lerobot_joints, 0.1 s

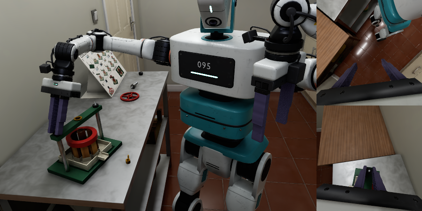R joints 113 72 -102 109 88 -71 26, 524 -336 198, 46 10 -88, 23 -97 0, 21. L joints 120 64 -77 123 125 -114 -32, 295 266 303, 0 0 -100, -98 18 0, 94. Torso joints 384. Base. Camera 837 409 641, -66 -59 -46, -64 77 -7
{"right_j1.pos": 112.6, "right_j2.pos": 71.6, "right_j3.pos": -102.1, "right_j4.pos": 109.5, "right_j5.pos": 87.8, "right_j6.pos": -71.2, "right_j7.pos": 25.6, "right_grip.pos": 17, "left_j1.pos": 120.2, "left_j2.pos": 63.7, "left_j3.pos": -77.3, "left_j4.pos": 123.0, "left_j5.pos": 125.3, "left_j6.pos": -114.0, "left_j7.pos": -31.7, "left_grip.pos": 73, "t1.pos": 383.6, "forward.pos": 0.0, "left.pos": 0.0, "turn_left.pos": 0.0}

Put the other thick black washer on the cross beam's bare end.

{"right_j1.pos": 112.6, "right_j2.pos": 71.4, "right_j3.pos": -102.0, "right_j4.pos": 109.4, "right_j5.pos": 87.9, "right_j6.pos": -71.6, "right_j7.pos": 25.7, "right_grip.pos": 10, "left_j1.pos": 120.2, "left_j2.pos": 63.7, "left_j3.pos": -77.3, "left_j4.pos": 123.0, "left_j5.pos": 125.4, "left_j6.pos": -114.0, "left_j7.pos": -31.7, "left_grip.pos": 73, "t1.pos": 383.4, "forward.pos": 0.0, "left.pos": 0.0, "turn_left.pos": 0.0}
